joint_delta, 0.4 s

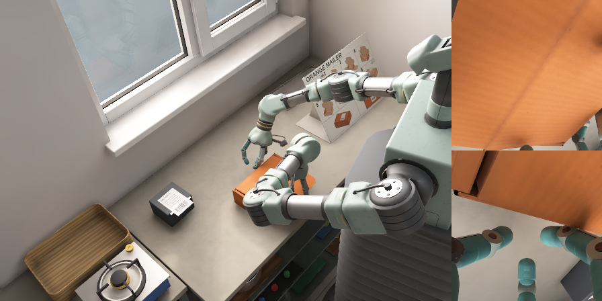R joints 65 22 -85 47 122 -63 -48, 632 -121 56, 10 49 -86, 19 84 50, 31, tips 0 -24 147, 20 12 146, -20 11 146. L joints 64 7 -95 100 75 -101 -5, 454 -62 92, 32 -7 -94, 65 74 16, 142, tips 0 82 146, 73 -42 146, -71 -41 147. Torso joints 448. Base. Camera -32 846 1291, 45 -55 -70, -84 -53 -13

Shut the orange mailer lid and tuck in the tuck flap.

R500498501495501498497501t500500500i500500500m500500500 L508502502511457498510496t500500500i497501501m499500500 B500500500
